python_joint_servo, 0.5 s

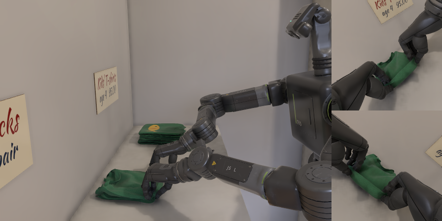R joints 85 20 -92 99 20 -77 89, 595 5 21, 33 4 -94, 94 2 33, 1, tips 16 34 124, 22 52 126, 1 50 126, -13 47 121, -28 49 109. L joints 74 50 -78 104 34 -33 51, 606 129 22, 33 -26 -91, -83 38 -41, 2, tips 18 -34 125, 21 -52 126, 6 -50 126, -12 -47 121, -27 -49 109. Torso joints 182. Base. Camera 556 998 459, 1 -98 -21, -100 0 -3
right.servo_j([1.490, 0.343, -1.597, 1.735, 0.341, -1.351, 1.548])
right.gripper.move(0.001)
right.move_thumb(0.016, 0.034, 0.124)
right.move_index(0.022, 0.052, 0.126)
right.move_middle(0.001, 0.050, 0.126)
right.move_ring(-0.013, 0.047, 0.121)
right.move_little(-0.028, 0.049, 0.109)
left.servo_j([1.295, 0.870, -1.365, 1.807, 0.593, -0.571, 0.890])
left.gripper.move(0.002)
left.move_thumb(0.018, -0.034, 0.125)
left.move_index(0.021, -0.052, 0.126)
left.move_middle(0.006, -0.050, 0.126)
left.move_ring(-0.012, -0.047, 0.121)
left.move_little(-0.027, -0.049, 0.109)
torso.move(0.182)
base.move(0.000, 0.000, 0.000)

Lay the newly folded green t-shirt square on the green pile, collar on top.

right.servo_j([1.520, 0.347, -1.565, 1.740, 0.400, -1.366, 1.509])
right.gripper.move(0.000)
right.move_thumb(0.020, 0.075, 0.103)
right.move_index(0.018, 0.026, 0.113)
right.move_middle(0.005, 0.038, 0.119)
left.servo_j([1.366, 0.874, -1.388, 1.806, 0.708, -0.594, 0.833])
left.gripper.move(0.000)
left.move_thumb(0.021, -0.074, 0.104)
left.move_index(0.018, -0.026, 0.113)
left.move_middle(0.005, -0.037, 0.119)
